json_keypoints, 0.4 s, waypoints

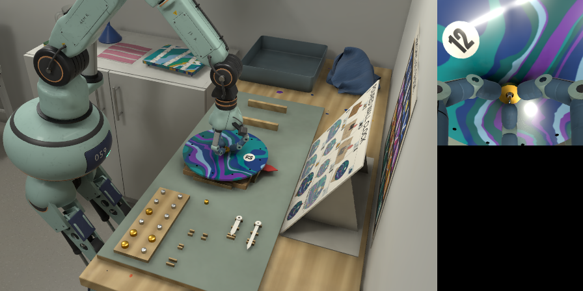R 469 33 63, 1 0 -100, -94 -34 -1, 20, tips 0 -19 132, 16 8 132, -15 8 132. Base. Camera 820 -978 836, -28 77 -58, 93 36 2
{"arm": {"points": [467.9, 33.3, 182.6, 488.0, 40.0, 62.8, 450.6, 26.3, 62.4], "thumb": [0.0, -19.3, 132.1], "index": [16.1, 7.9, 131.7], "middle": [-14.6, 7.5, 131.7]}, "base": [0.0, 0.0, 0.000]}

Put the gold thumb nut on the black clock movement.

{"arm": {"points": [468.4, 33.4, 181.1, 492.3, 41.5, 61.3, 446.9, 25.0, 60.9], "thumb": [0.0, -23.3, 132.1], "index": [20.1, 9.9, 131.7], "middle": [-19.6, 11.0, 132.3]}}
